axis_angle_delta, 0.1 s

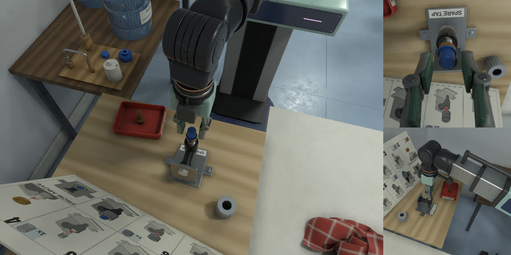R 638 -104 152, 0 0 -100, 0 100 0, 34. Camera 922 -32 617, -52 -13 -84, -28 96 2

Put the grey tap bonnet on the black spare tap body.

position: 1.3 1.4 2.3; rotation: 0.87 0.28 0.40 0.1; gripper: 3.8
